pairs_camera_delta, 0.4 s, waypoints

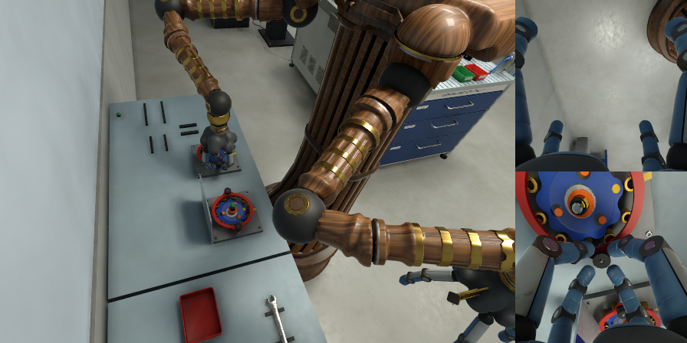R -152 -37 1119, -10 64 77, 69 60 -41, 32, tips 0 -26 179, 26 -1 178, 0 26 179, -27 0 178. L 447 309 650, -9 64 76, -85 -45 28, 195, tips 0 110 179, 110 0 179, 0 -110 179, -110 0 179. Base. Camera 1763, 9 -64 -77

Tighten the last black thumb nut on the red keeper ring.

R: rotation rx=+4.3 ry=-28.7 rz=-35.3 grip=-1 thumb thumb_x=+0 thumb_y=+0 thumb_z=+0 index index_x=-1 index_y=+0 index_z=+0 middle middle_x=+0 middle_y=+0 middle_z=+0 ring ring_x=+0 ring_y=+0 ring_z=+0 | L: position x=+0 y=+0 z=+0 rotation rx=-0.1 ry=+0.2 rz=+0.2 | base forward=+0 left=+0 turn_left=+0.0
